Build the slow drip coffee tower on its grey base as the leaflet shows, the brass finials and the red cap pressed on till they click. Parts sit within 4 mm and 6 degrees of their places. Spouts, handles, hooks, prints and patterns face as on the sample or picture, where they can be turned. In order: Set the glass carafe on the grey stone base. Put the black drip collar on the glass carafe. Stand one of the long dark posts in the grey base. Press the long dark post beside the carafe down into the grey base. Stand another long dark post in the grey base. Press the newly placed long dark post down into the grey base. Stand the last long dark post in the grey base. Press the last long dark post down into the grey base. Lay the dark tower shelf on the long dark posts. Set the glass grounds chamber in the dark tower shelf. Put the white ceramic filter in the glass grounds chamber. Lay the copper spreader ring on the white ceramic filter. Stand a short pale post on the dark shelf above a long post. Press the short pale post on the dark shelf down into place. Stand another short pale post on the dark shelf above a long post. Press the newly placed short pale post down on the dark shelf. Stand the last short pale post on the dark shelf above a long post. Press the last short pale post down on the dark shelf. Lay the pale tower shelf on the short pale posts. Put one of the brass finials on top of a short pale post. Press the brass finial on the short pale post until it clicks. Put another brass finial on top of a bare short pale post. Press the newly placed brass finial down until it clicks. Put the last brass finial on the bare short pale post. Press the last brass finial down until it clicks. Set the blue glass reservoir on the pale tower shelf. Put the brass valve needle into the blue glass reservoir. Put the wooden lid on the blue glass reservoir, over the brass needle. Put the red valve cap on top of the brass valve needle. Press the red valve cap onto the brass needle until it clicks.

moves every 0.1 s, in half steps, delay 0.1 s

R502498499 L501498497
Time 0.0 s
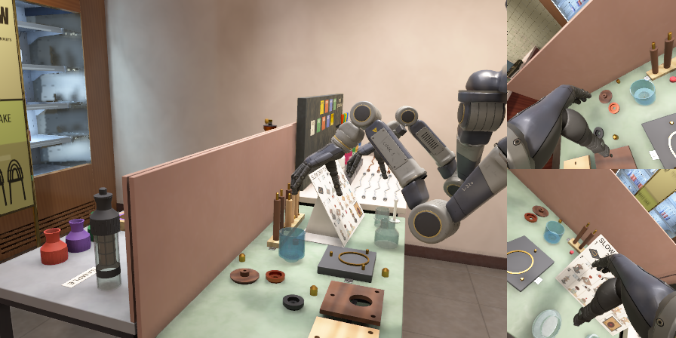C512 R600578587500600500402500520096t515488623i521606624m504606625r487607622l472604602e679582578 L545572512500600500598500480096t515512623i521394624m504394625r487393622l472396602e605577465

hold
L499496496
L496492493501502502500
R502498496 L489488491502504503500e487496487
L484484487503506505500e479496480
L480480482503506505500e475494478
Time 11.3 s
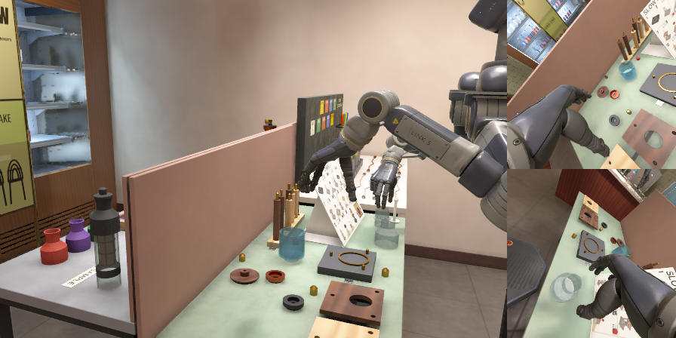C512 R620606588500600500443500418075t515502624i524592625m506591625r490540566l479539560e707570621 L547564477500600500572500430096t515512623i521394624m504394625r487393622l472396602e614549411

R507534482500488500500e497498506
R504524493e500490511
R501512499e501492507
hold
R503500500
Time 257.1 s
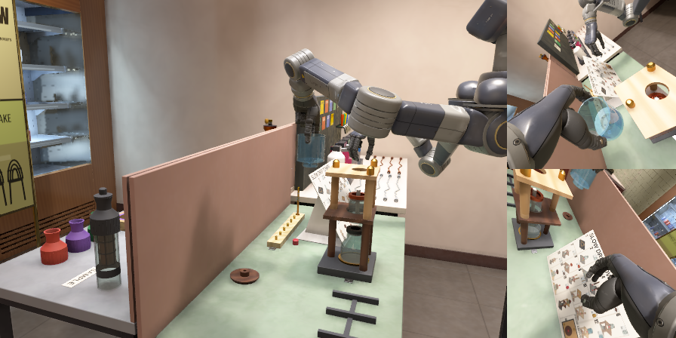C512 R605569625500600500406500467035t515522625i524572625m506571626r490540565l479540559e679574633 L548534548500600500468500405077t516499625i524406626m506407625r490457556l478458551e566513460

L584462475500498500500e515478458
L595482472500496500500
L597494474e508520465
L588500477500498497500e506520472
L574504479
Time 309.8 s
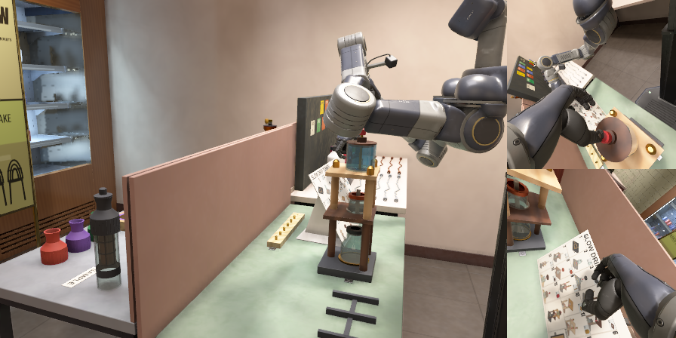C512 R591572626500600500406500467011t518529607i518565608m506543574r490540566l478539559e677566637 L586529547499600499436498423050t516486625i524420625m506421625r490459566l479461560e552515465

L489488477
L476496460t500500499
L473514460e507520463
L484532477
L495534491
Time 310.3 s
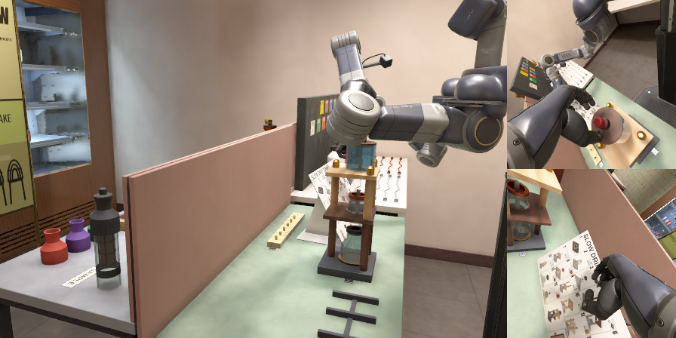C512 R592572625500600500406500466011t518529607i518565608m506543574r490540566l478539559e677566637 L580532540500600500436500423050t516486624i524420625m506421625r490459566l479461560e553520457

hold
L501502499
hold
hold
Lt499492500i500508500m500508500
Lt499488500i500512500m500511500
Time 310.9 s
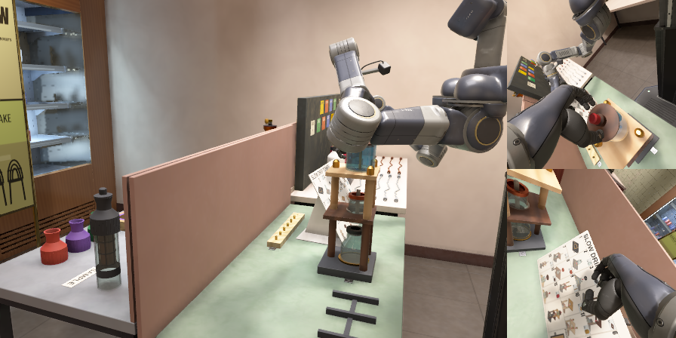C512 R592572625500600500406500466011t518529607i518565608m506543574r490540566l478539559e677566637 L580533540500600500436500423050t516486624i524420625m506421625r490459566l479461560e553522457

Lt500488500i500512500m500512500
Lt500489500i500511500m500511500
Lt500500499i499500500m500501500
Lt500498500i500501500m500501500r500500498l500500498
Lt500497500i500503500m500503500r500501500l501500500
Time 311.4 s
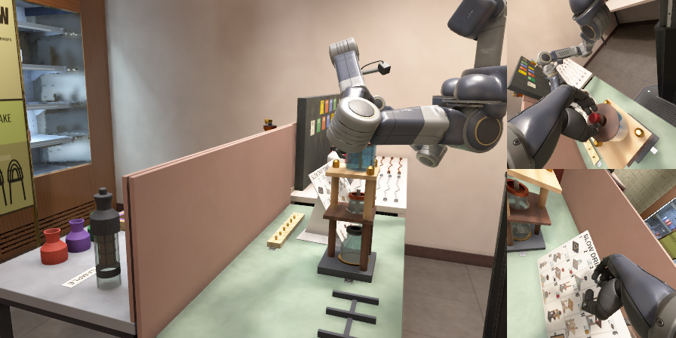C512 R592572625500600500406500466011t518529607i518565608m506543574r490540566l478539559e677566637 L580533540500600500436500423023t515473624i523434625m506434625r490459566l479461560e553522457

Lt500497500i500504500
Lt500496500i500504500r500500501l500500501
Lt500497499i500501499r500500499l500500499
Lr500499498l500500498
Lt500497499i500501500m500501499r500500497
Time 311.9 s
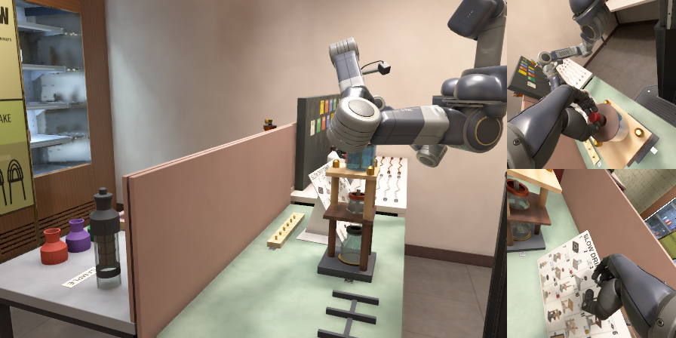C512 R592572625500600500406500466011t518529607i518565608m506543574r490540566l478539559e677566637 L580533540500600500436500423016t515469624i524438625m506438625r490460565l479461559e553522457

Lm500502499l500499498
L503496497r500499498l500499498
L503494497
L501494499
hold
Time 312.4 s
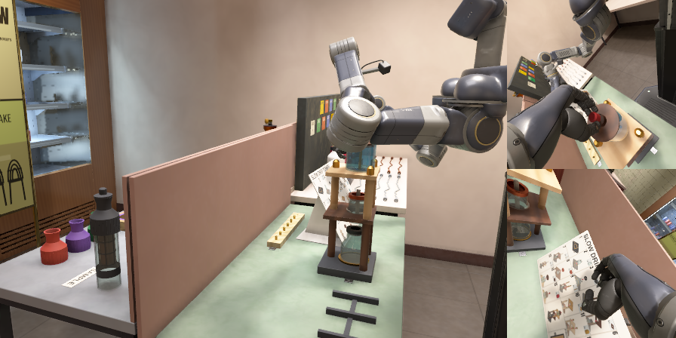C512 R592572625500600500406500466011t518529607i518565608m506543574r490540566l478539559e677566637 L580532540500600500436500423016t515469624i524438625m506438625r490459562l478460556e553521457

hold
hold
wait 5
L502502496
L500506494
hold
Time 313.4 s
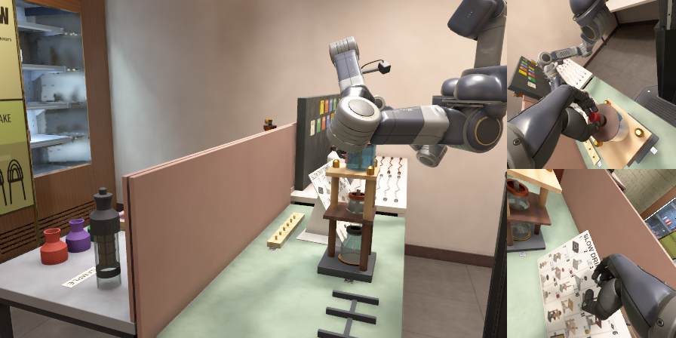C512 R592572625500600500406500466011t518529607i518565608m506543574r490540566l478539559e677566637 L580533539500600500436500423016t515469624i524438625m506438625r490459562l478460556e553522457

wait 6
L501498499t500499500m500501500
L501494499t501500500i500501500m500501500
L503482497t500502500i500498500m500498500
L502466496t500503500i500497500m500497500
L499450487500494500500t500504500i500495500m500495500e504466496
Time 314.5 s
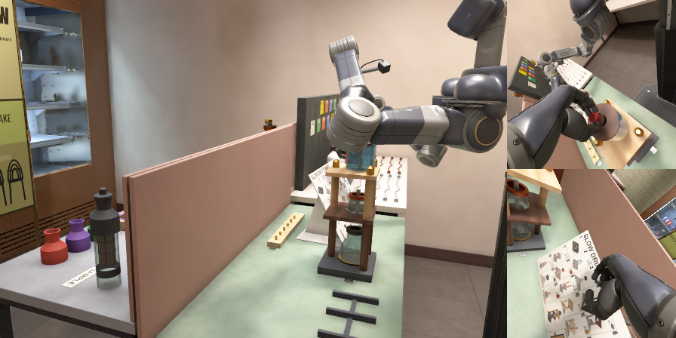C512 R592572625500600500406500466011t518529607i518565608m506543574r490540566l478539559e677566637 L580530539500600500436500423018t516471624i524437625m506437625r490459562l478460556e553520458

L495442474500488500500t500507500i500492500m500492500r500500501l500500501e509464480
L489460453500478500500i500493500m500493500r500500502l500500502e517482454
L482484434500468500500l500501503e526502429
L478496424500464500500r500500502e535510418
L478498424500464500500e540510421
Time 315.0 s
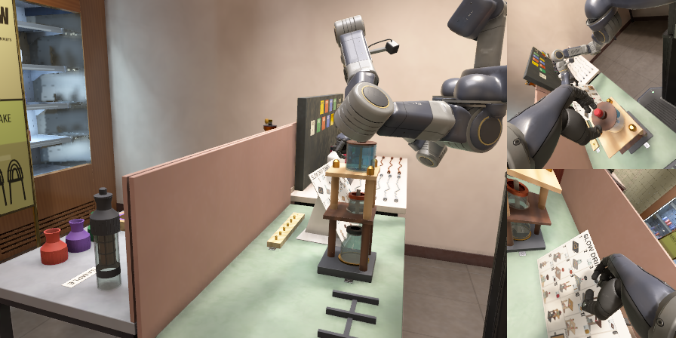C512 R592572625500600500406500466011t518529607i518565608m506543574r490540566l478539559e677566637 L577521528500600500453500412034t515478624i524428625m506428625r490459564l478461558e559516443

L478496427500464500500r500501501e545510425
L478496427499464499500r500501501l501500501
L479496429499464499500
L479496429500464500500r500500501
L478496427500464500500e557510444
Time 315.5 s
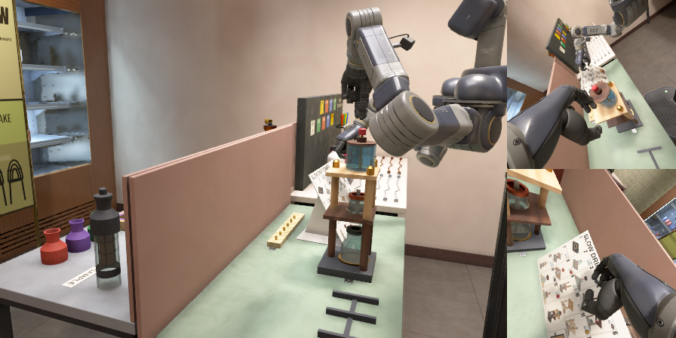C512 R592572625500600500406500466011t518529607i518565608m506543574r490540566l478539559e677566637 L570520508500600500487500401035t515478624i524428625m506428625r490460565l479461560e573520424

L478496427499464501500
L481496430499466501500e558502456
L482498434500468500500e571490455
L483498444500472500500e563492462
L489496456499478501500e540496479
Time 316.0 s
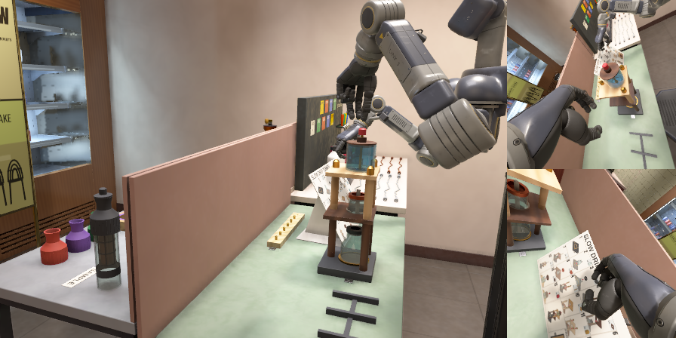C512 R592572625500600500406500467011t518529607i518565608m506543574r490540566l478539559e677566637 L564519488500600501520501402035t515478624i524428625m506428625r490460566l479461560e591521411

L492498469499486501500
L495498480500490500500
hold
L501500499
hold
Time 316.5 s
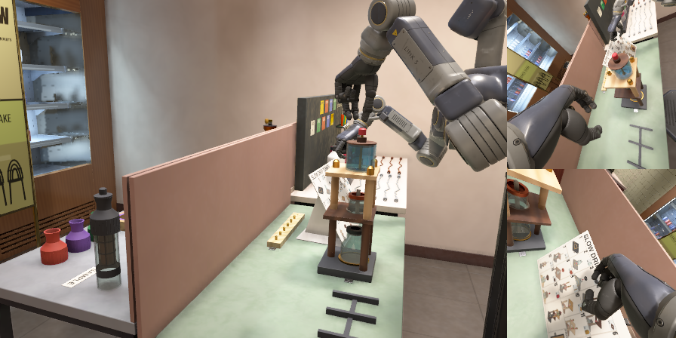C512 R591572625500600500406500466011t518529607i518565608m506543574r490540566l478539559e677566637 L562519482500600501531501405035t515478624i524428625m506428625r490460566l479461560e594521409

hold
hold
hold
hold
hold
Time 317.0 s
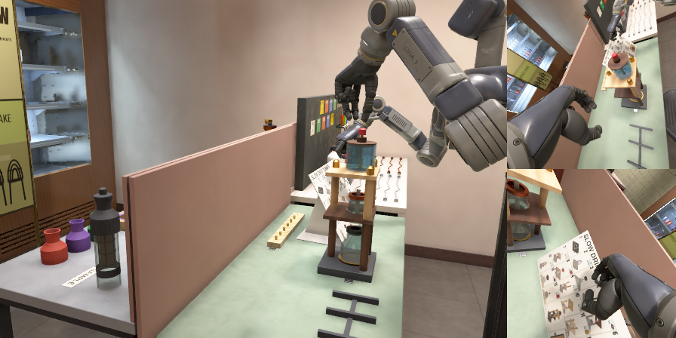C512 R591572625500600500406500466011t518529607i518565608m506543574r490540566l478539559e677566637 L562519482500600500530500405035t515478624i524428625m506428625r490460566l479461560e594521409

hold
hold
hold
hold
hold
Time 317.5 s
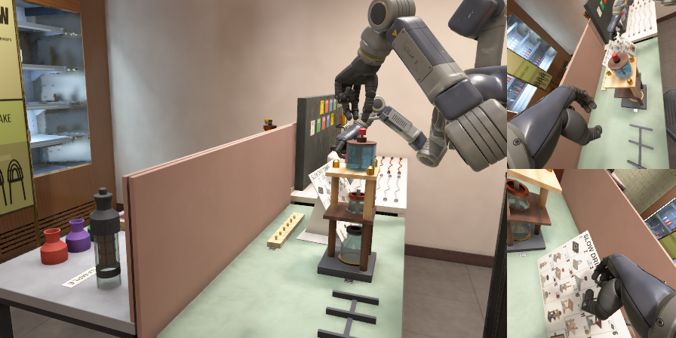C512 R591572625500600500406500466011t518529607i518566608m506543574r490540566l478539559e677566637 L562519482500600500530500405035t515478624i524428625m506428625r490460566l479461560e594521409

done
